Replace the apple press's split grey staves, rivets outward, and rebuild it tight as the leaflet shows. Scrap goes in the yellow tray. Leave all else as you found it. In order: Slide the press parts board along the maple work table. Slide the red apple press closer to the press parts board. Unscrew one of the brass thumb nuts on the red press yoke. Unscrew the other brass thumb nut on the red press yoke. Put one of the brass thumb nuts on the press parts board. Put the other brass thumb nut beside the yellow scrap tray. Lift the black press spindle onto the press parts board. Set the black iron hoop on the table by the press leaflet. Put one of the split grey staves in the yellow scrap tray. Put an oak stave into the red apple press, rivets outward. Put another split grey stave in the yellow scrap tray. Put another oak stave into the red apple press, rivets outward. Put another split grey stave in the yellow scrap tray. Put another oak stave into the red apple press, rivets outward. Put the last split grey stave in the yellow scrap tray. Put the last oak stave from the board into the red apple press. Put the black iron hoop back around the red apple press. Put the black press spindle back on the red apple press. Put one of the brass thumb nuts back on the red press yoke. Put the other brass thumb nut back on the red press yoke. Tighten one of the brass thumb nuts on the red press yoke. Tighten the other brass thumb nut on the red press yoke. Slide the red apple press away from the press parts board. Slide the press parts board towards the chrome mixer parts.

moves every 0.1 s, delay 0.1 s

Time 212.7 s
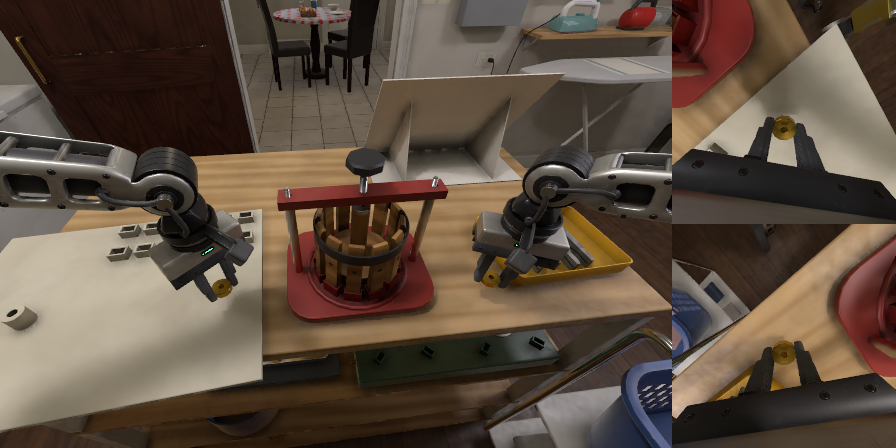C544 R563601323500600500405500532029e610524273 L448599317501600500433500426029e386518289 E505544

R488444506500482499500e493476504 L512447507500485500500
R488444507500481500500e490475506 L512447507500485500500
R487445507499481500500 L513448507500485500500
R485448508499481500500 L516451508500485500500
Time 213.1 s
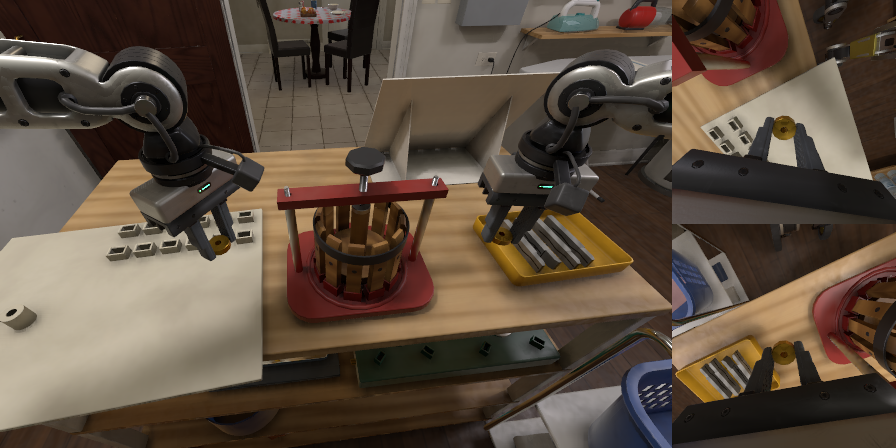C544 R558574326500600501400500503029e608514274 L453572320501600501453501412029e389507288 E505544

R479458512500482500500 L523461512499485500500
R471469517500482500500 L531472517499485500500
R463482522500483500500 L538484522500486500500
R459492524500486500500 L539493522501488500500
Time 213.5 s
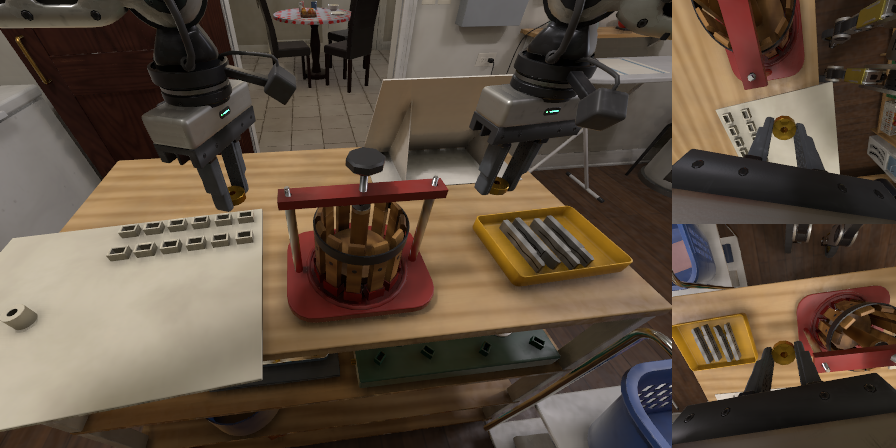C544 R548555331500600500403500475029e599506281 L463555325500600500475500403029e399498293 E505544

R467499520501491500500e469494519 L531499517501493500500
R478502513501495500500e479497512 L520502511500497500500
R489502506 L510503505
R496503502 L503503502
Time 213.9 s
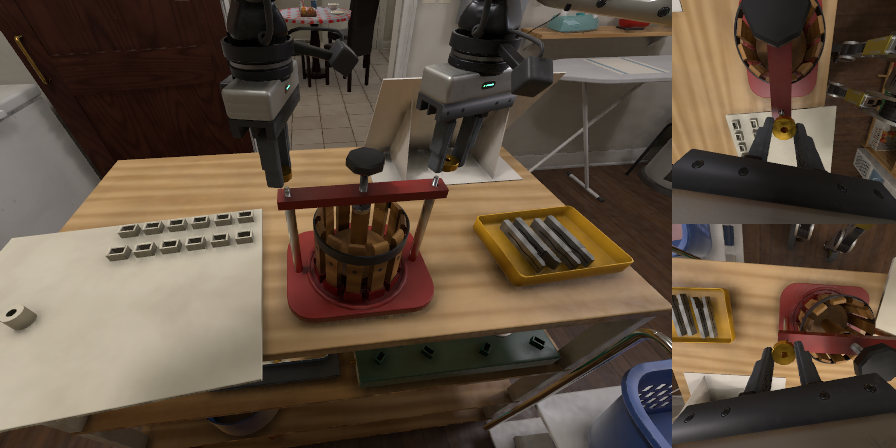C544 R534553339500600500408500460029e586504289 L477553332500600500487500401029e413496300 E505544

hold
hold
hold
hold
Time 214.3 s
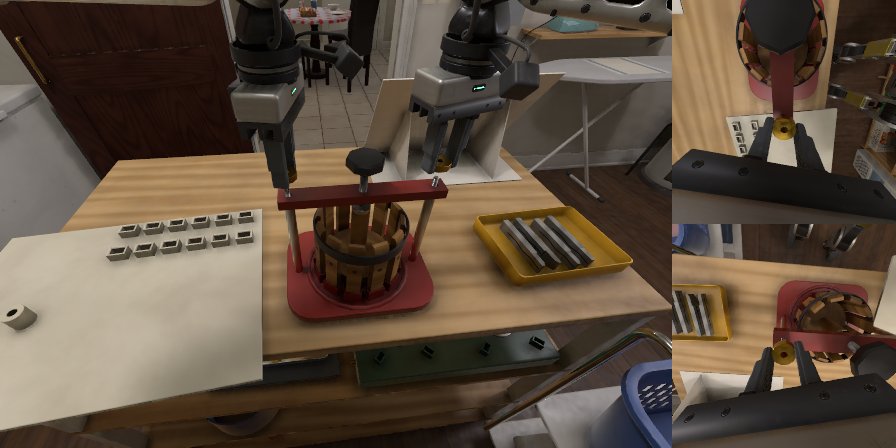C544 R533554340500600500408500460029e585505290 L478554333500600500487500401029e413496301 E505544

R501502500 L500502500
R501504500 L499504501
R501507500 L499506501
R500508500 L499507501
R500507500 L499508500
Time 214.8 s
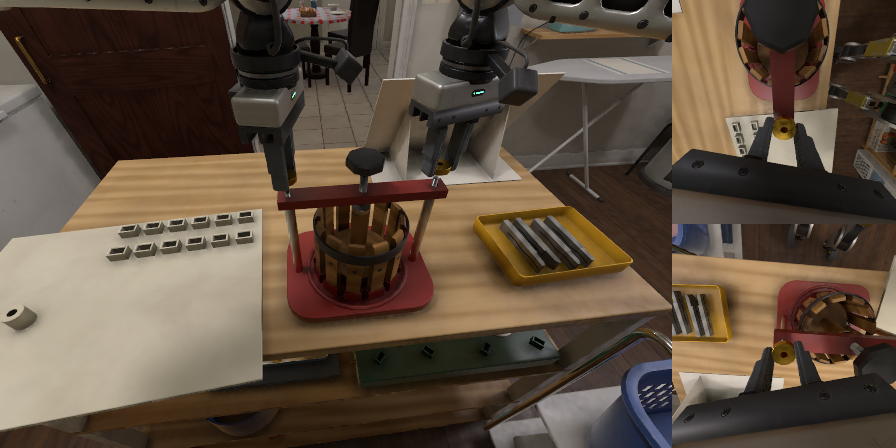C544 R533556340500600500408500460029e585506290 L477556333500600500487500401029e413497301 E505544

R500507500 L500508500
R500507500500499500500 L500506500
R500505500 L500505500
L500503500
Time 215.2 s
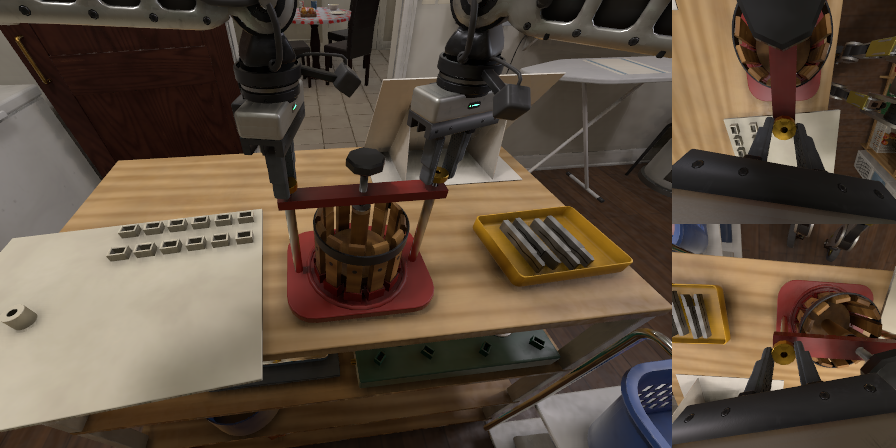C544 R533559340500600500409500459029e586507290 L477559333500600500487500401029e413498301 E505544

R500501500
hold
hold
R500501500501523500500 L500502501500522500500
R500501500501546500500 L500502501500545500500
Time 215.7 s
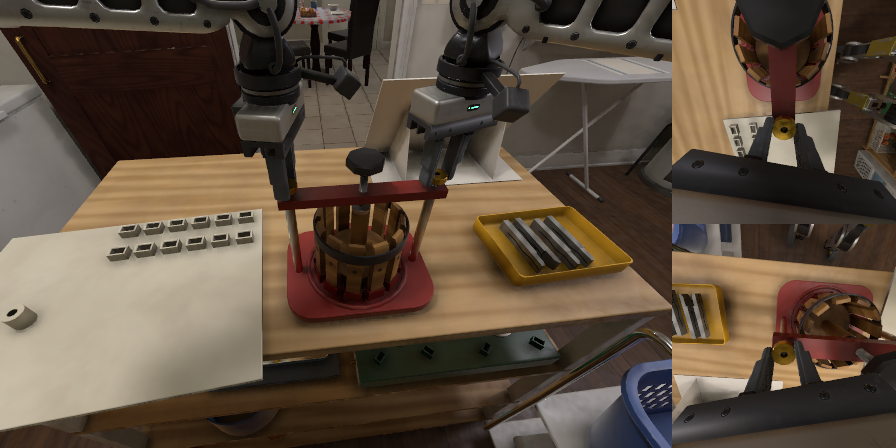C544 R533560340500600500407500463029e586508291 L477559333500600500483500402029e413498302 E505544

R500501500500554500500e499493498 L500502500500554500500
R500501500500554500500 L500502500500554500500
R500501500500554500500 L500501500500555500500e498506501
R501501500500554500500 L500501500500555500500
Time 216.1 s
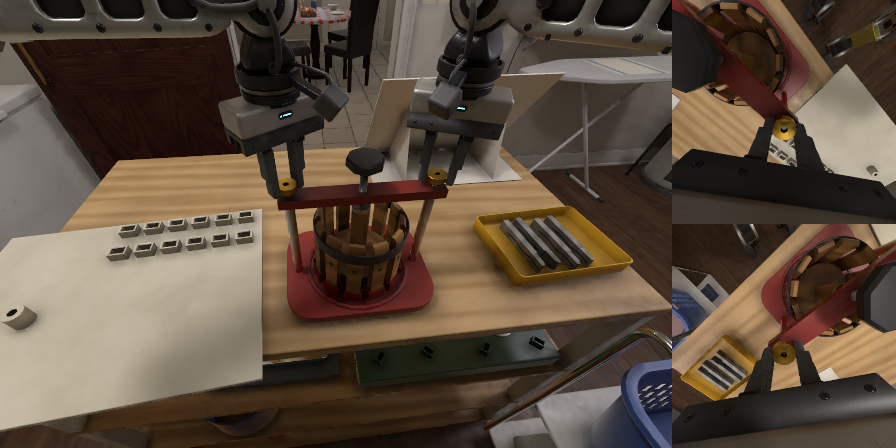C544 R533559340500600500409500542029e585505290 L477559333500600500418500443029e412502303 E505544

R501501500500554500500e498492498 L500501500500555500500
R500501500500554500500 L499501500500554500500
R500501500500554500500 L499501499500554500500
R501501500500554500500 L499501499500554500500
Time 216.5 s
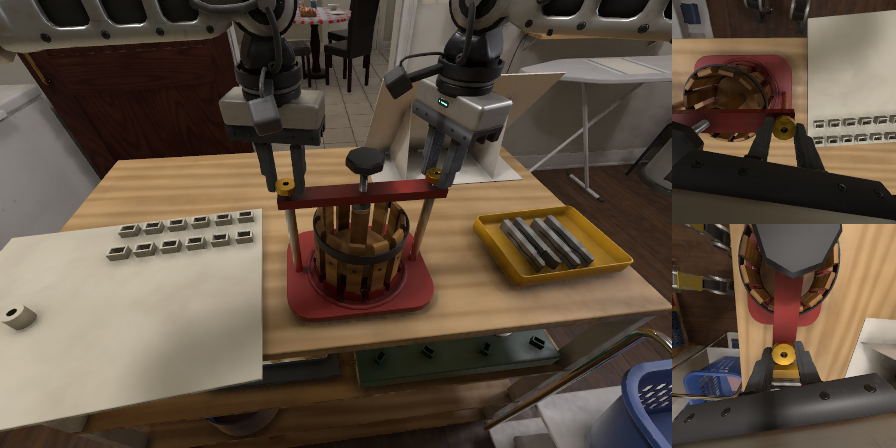C544 R533559340500600500469500595029e584502289 L477559334500600500403500522029e412505304 E505544

R501501500500554500500e498491497 L499501499500554500500
R501501500500554500500 L499501500500554500500
R501501500500554500500 L498501500500555500500e499504501
R501501500500554500500 L498501500500554500500
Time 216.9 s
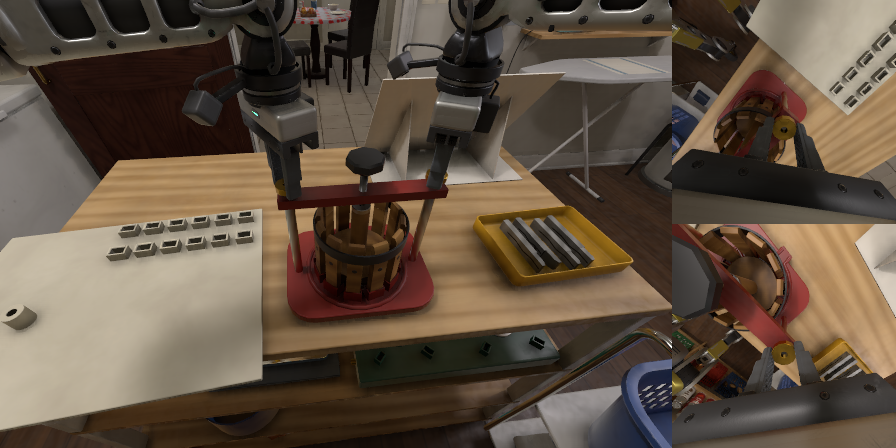C544 R533559340500600500548500588029e583499288 L478559333500600500450500587029e411508305 E505544

R501501500501554500500 L498501500500554501500
R501501500501554500500e496489496 L498501500500554501500
R501501500500554500500 L498501500500554501500
R501501500500554500500 L498501501500554501500
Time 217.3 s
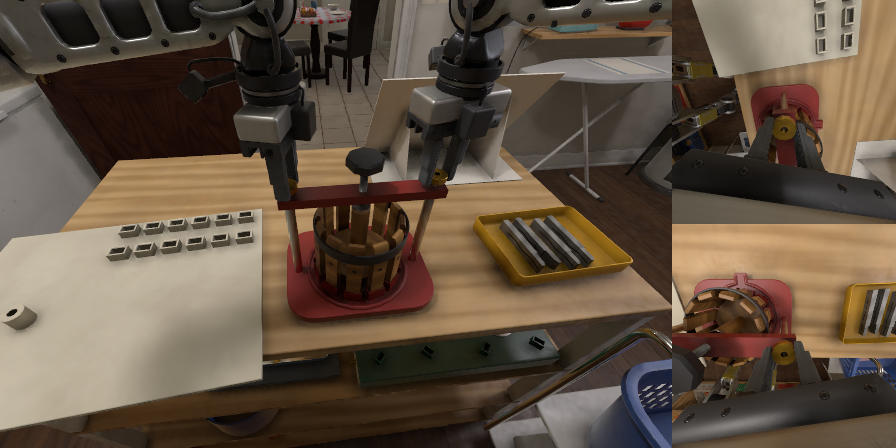C544 R533560340500600500597500525029e582495287 L478559333500600500529500596029e411511305 E505544

R501501500500554500500 L498501501500554501500
R501501500500554500500 L498500501501554500500e499502500
R501501500500554500500e492487496 L498500501501554501500
R501501500500554500500e494492497 L498500501501554501500
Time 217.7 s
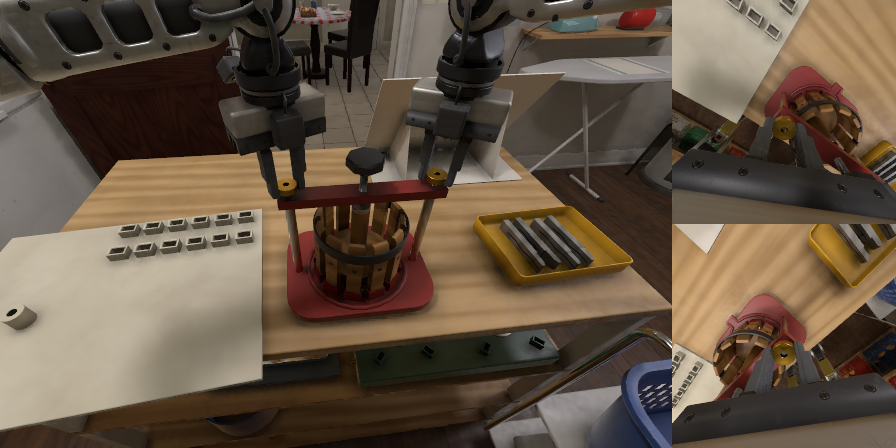C544 R533560340500600500589500455029e579491286 L478559333501600500585500553029e411513306 E505544

R501500500500555500500e498497498 L499500501500554500500
R501500500500555500500e500500500 L499500501500554501500
R501500500500554500500 L499500501501554500500
R501500500500550500500e497495498 L499500501501551500500
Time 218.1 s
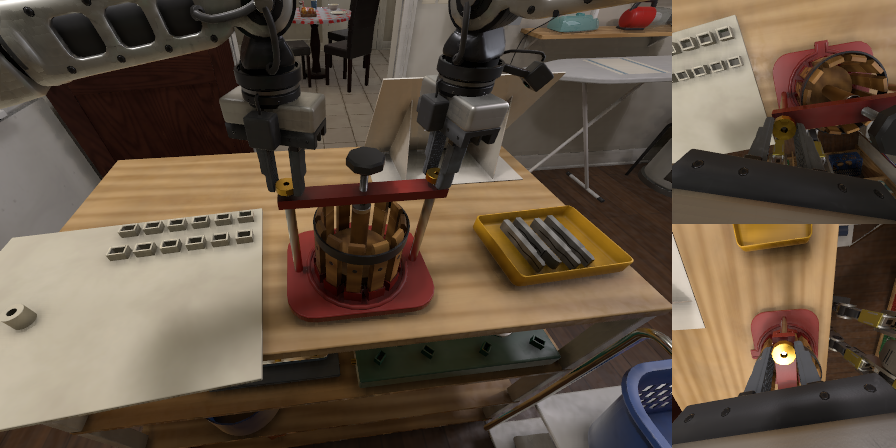C544 R533559340500600500517500401029e578489285 L477559333500600500593500464029e411515306 E505544

R501500500500531500500 L499500501501532501500
R501500500500511500500
hold
hold
